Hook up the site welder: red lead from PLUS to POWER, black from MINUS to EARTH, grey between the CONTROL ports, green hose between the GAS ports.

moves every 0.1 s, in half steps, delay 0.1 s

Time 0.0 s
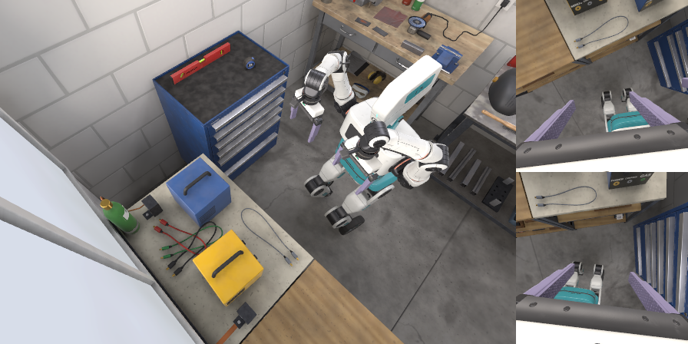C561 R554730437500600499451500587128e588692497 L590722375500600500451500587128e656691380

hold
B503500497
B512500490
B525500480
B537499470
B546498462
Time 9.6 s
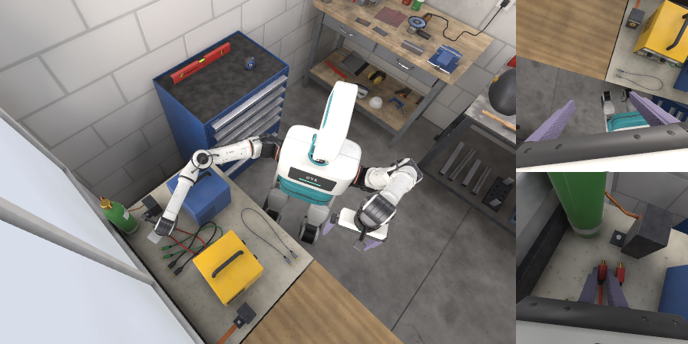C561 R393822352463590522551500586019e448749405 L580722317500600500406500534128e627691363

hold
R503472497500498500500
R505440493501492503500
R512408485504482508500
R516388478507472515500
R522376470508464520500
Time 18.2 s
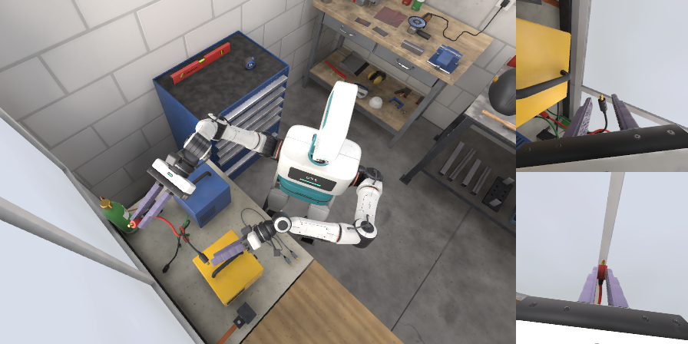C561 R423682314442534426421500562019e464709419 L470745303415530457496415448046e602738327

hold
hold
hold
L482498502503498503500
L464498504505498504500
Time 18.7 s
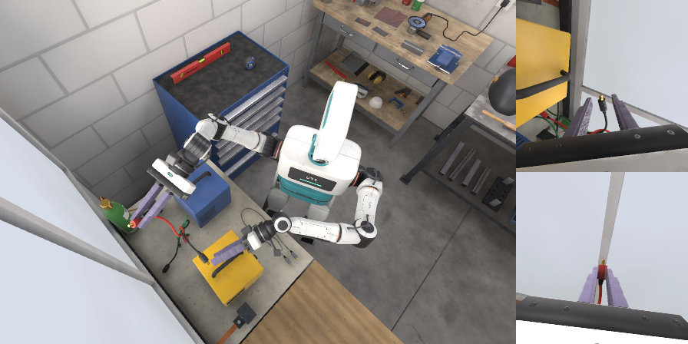C561 R423682314442534426421500562019e464709419 L469745303414529457497415447046e600738327

L453502502505498504500
L451504493502498505500
L459506489
L472508488
L486504493
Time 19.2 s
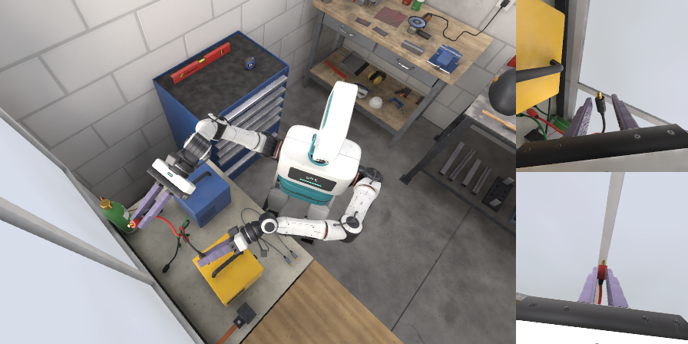C561 R423682314442534426421500562019e464709419 L458746302414528457500416445046e591740332

hold
hold
L500500500500500500460
L500500500500500500460
L500500500500500500460
hold
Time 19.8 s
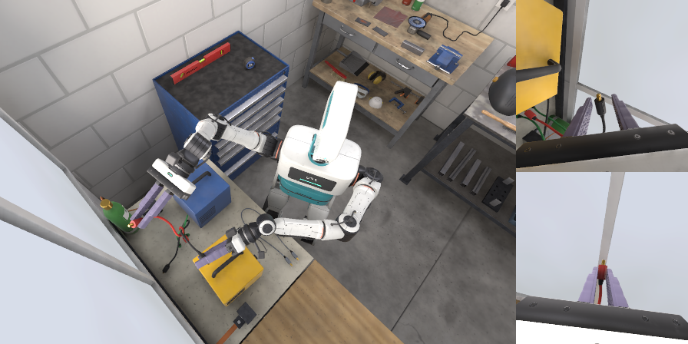C561 R423682314442534426421500562019e464709419 L457747301414528457500416446046e589741333

L502500501500500500462
hold
hold
hold
R510482512497500503500 L514502514503498499500
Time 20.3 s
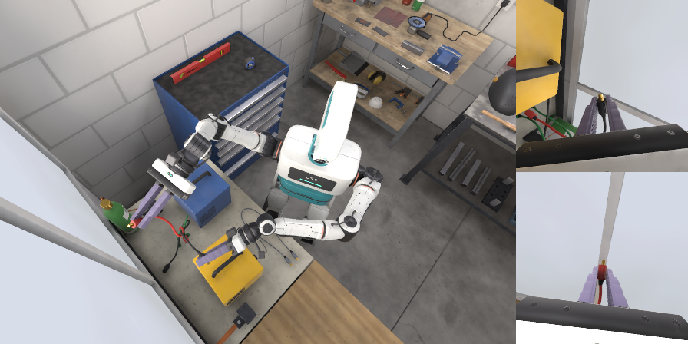C561 R423682314442534426421500562019e464709419 L457747301414528457500416446020e589741333

R520462526494500506500 L531506531505496498500
R529444538491500507500 L542508543508496496500
R533436544488500509500 L543512545510496495500
R535434545488500510500 L545512546510496495500
R535432545488500510500 L547512547508496495500
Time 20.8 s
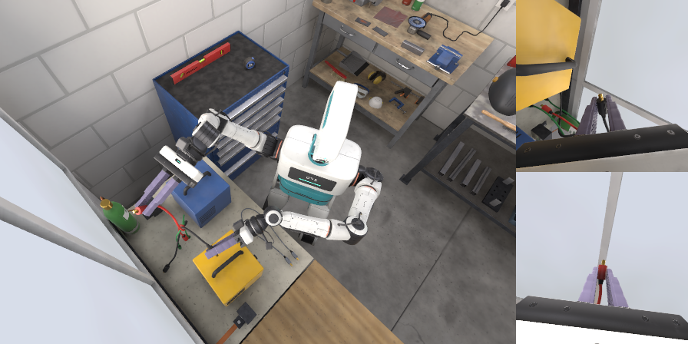C561 R429672321440526424421500562019e464707425 L465748309416532456500419441020e595739330

R537432545488500509500e502496513 L547514547508494495500
R537432545488502510500e499500504 L547516547510494495500
R533434544488502510500e502498505 L545520546510494495500
R534432546488500510500e507494505 L546524544511494493500
R536430547488500510500e509492503 L544530544511494493500
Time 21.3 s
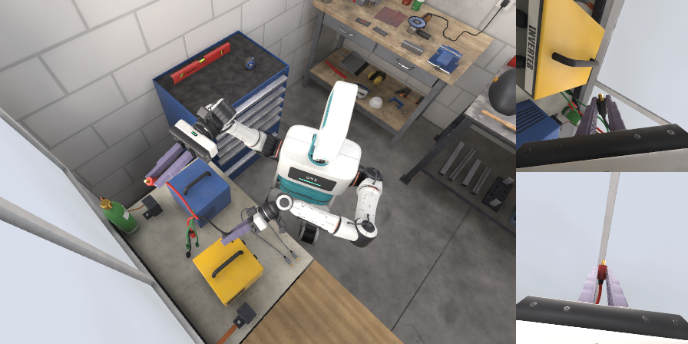C561 R438654333438511422422500562019e465706429 L478752322419538455501425434019e602736327

R534432546488502510500e511492500 L543536541512494491500
R535432545488502510500e514488503 L541544538512494491500
R534430546488502510500e516488504 L538550537512494491500
R536430547487500512500e517488500 L533554533511494493500
R535434545488500510500 L528556527510494495500e501510496
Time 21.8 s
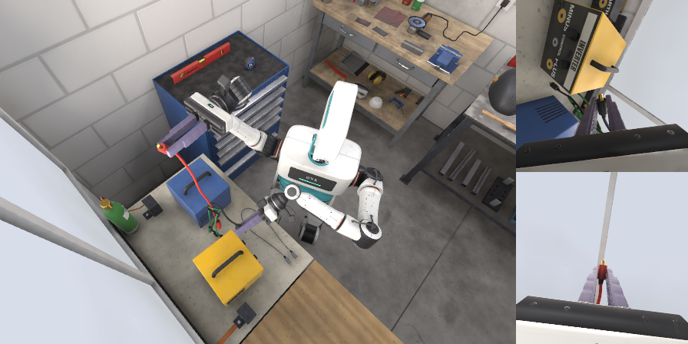C561 R448635346437496422422500563019e469702429 L489762334424547455501432427019e605737326

R535436545486502510500 L524560521510496495500
R537434545486502510500e520484499 L521560518510496495500
R537434545488500510500e523484496 L518562515510494495500
R534438542488500510500 L515564512510494495500
R529450536490500509500 L509558510508496496500
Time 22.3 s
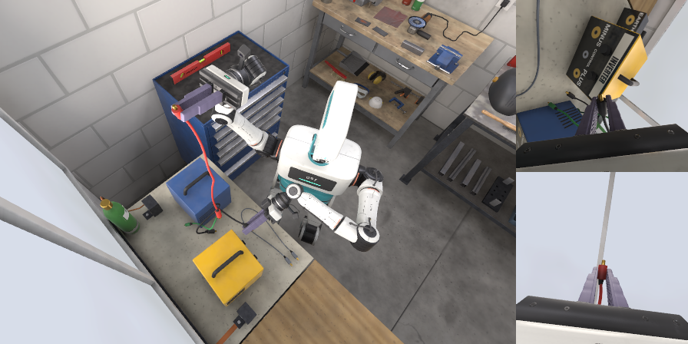C561 R458617359438481424422500563019e475698430 L496778339428554456503440420019e605742324

R520464526494502506500 L506546506506496496500
R509482512 L503526503
R501494503497500501500
hold
L500500500
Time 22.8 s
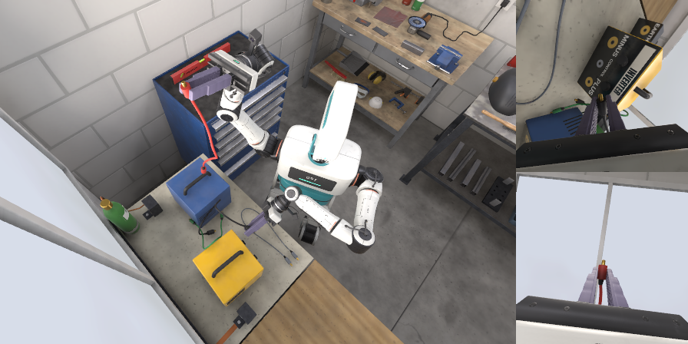C561 R463609365439474426423500564019e479695431 L497788341431558457503443418019e603746324

hold
hold
L500500500502500501500
hold
L500500500500500500500
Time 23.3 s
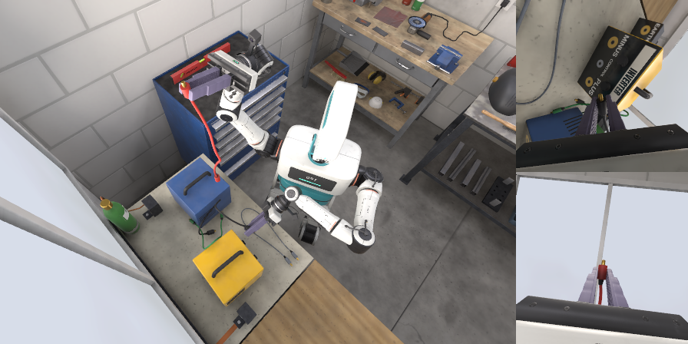C561 R463609365439474425423500563019e479695431 L497788341431558457504444418019e603746324

hold
hold
hold
hold
hold
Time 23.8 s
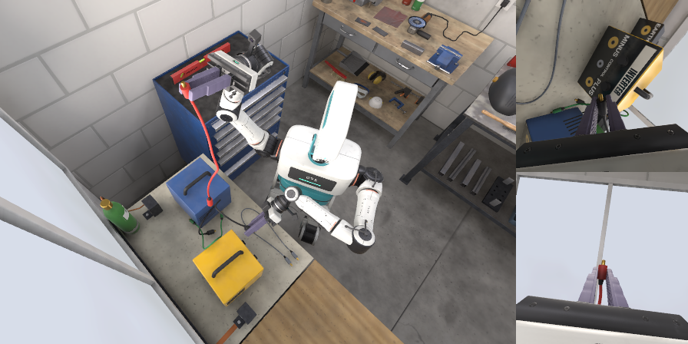C561 R463609365439474425423500563019e479695431 L497788341431558457504444418019e603746324

hold
hold
hold
hold
hold
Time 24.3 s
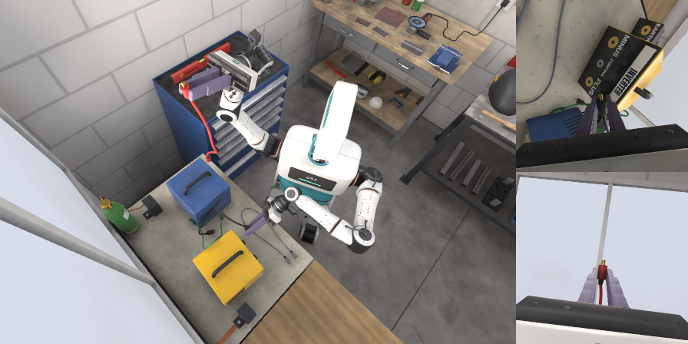C561 R463609365439474425423500563019e479695431 L497788341431558457504444418019e603746324

hold
hold
hold
hold
hold
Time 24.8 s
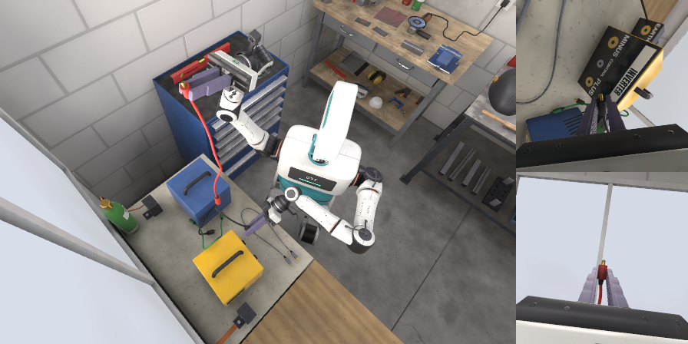C561 R463609365439474425423500563019e479695431 L497788341431558457504444418019e603746324

hold
hold
hold
hold
hold
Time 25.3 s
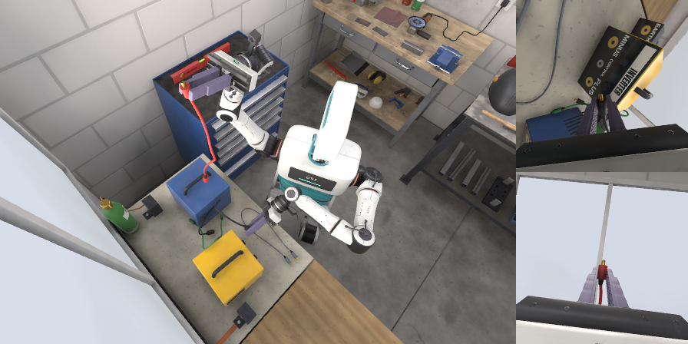C561 R463609365439474425423500563019e479695431 L497788341431558457504444418019e603746324

hold
hold
hold
hold
hold
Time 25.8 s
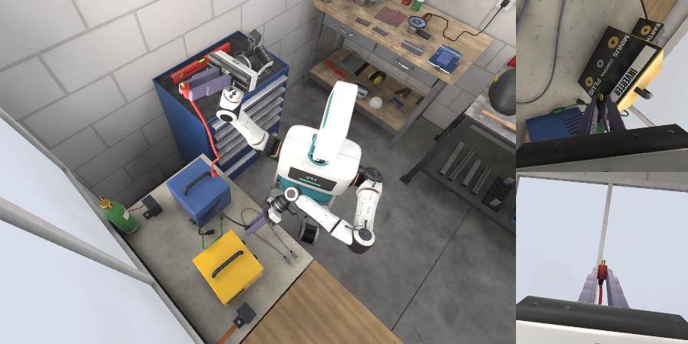C561 R463609365439474425423500563019e479695431 L497788341431558457504444418019e603746324

hold
hold
hold
hold
hold
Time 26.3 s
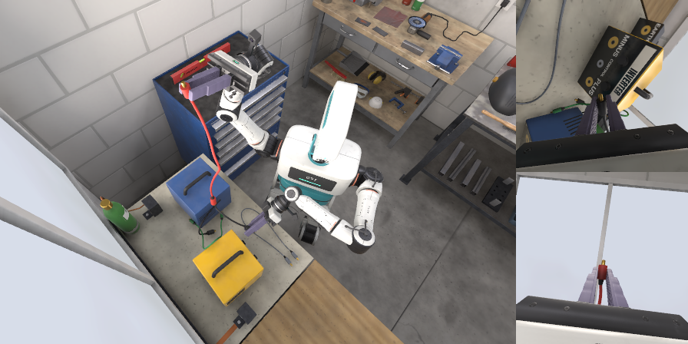C561 R463609365439474425423500563019e479695431 L497788341431558457504444418019e603746324

hold
hold
hold
hold
hold
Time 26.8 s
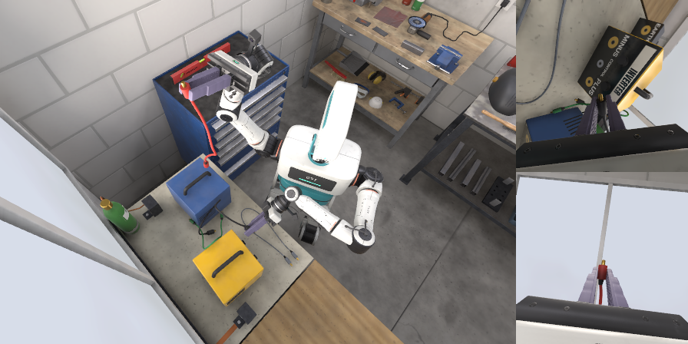C561 R463609365439474425423500563019e479695431 L497788341431558457504444418019e603746324

hold
hold
hold
hold
hold
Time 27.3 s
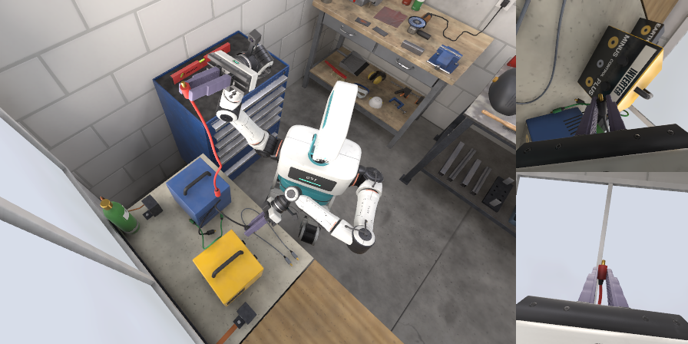C561 R463609365439474425423500563019e479695431 L497788341431558457504444418019e603746324

hold
hold
hold
hold
hold
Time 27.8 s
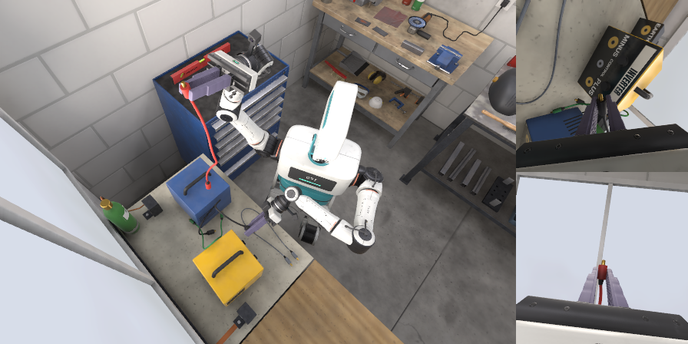C561 R463609365439474425423500563019e479695431 L497788341431558457504444418019e603746324

hold
hold
hold
hold
hold
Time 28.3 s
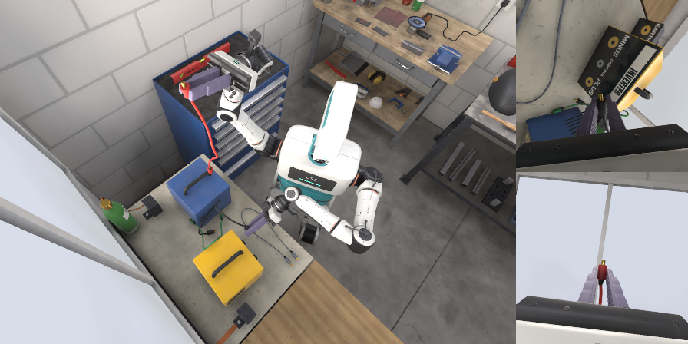C561 R463609365439474425423500563019e479695431 L497788341431558457504444418019e603746324

hold
hold
hold
hold
hold
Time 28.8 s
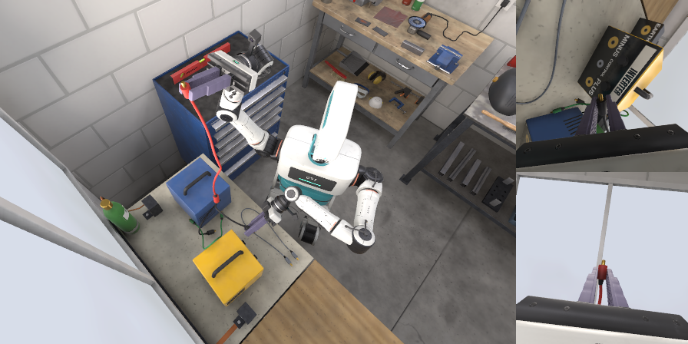C561 R463609365439474425423500563019e479695431 L497788341431558457504444418019e603746324

hold
hold
hold
hold
hold
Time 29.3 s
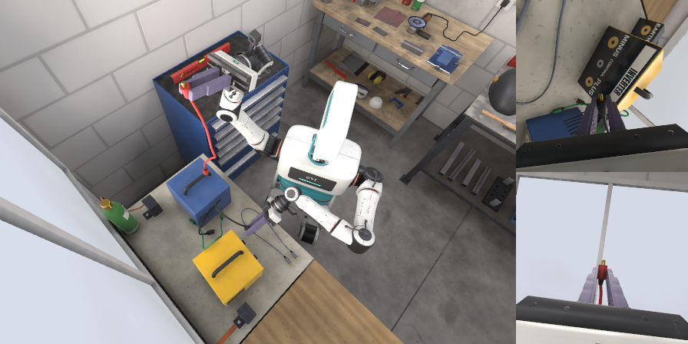C561 R463609365439474425423500563019e479695431 L497788341431558457504444418019e603746324

hold
hold
hold
hold
hold
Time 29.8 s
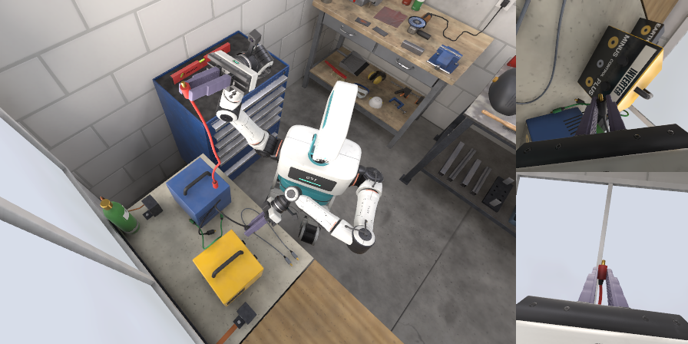C561 R463609365439474425423500563019e479695431 L497788341431558457504444418019e603746324

hold
hold
hold
hold
hold
